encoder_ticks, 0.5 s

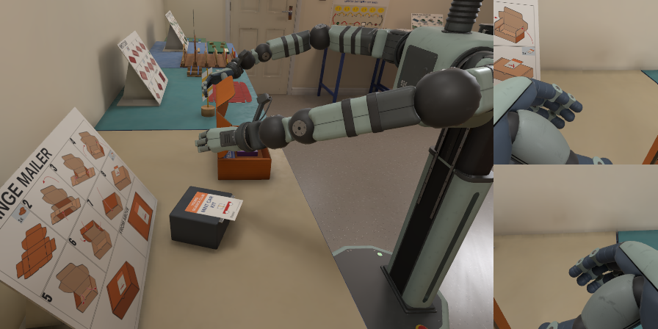R joints 91 50 67 59 4 -32 -24, 680 -277 968, 11 83 -55, 99 -12 1, 54, tips 13 6 105, 17 72 105, 3 73 105, -11 73 102. L joints 99 41 57 83 -1 0 -11, 668 119 969, 17 -82 -55, -98 -19 -2, 53, tips 12 -7 105, 17 -73 106, 3 -72 105, -11 -73 102. Torso joints 722. Base. Camera 649 845 1318, -7 -86 -50, -100 6 4
3084,2620,2814,2724,2095,1685,1776,54,13,6,105,17,72,105,3,73,105,-11,73,102,3176,2520,2696,2990,2042,2049,1918,53,12,-7,105,17,-73,106,3,-72,105,-11,-73,102,722,0,0,2048

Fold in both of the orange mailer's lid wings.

3135,2628,2803,2897,2145,1822,1814,44,12,11,105,17,67,105,3,69,105,-11,70,102,3193,2447,2727,3038,2114,2130,1996,45,13,-11,105,17,-68,106,3,-68,105,-11,-69,102,716,0,0,2048
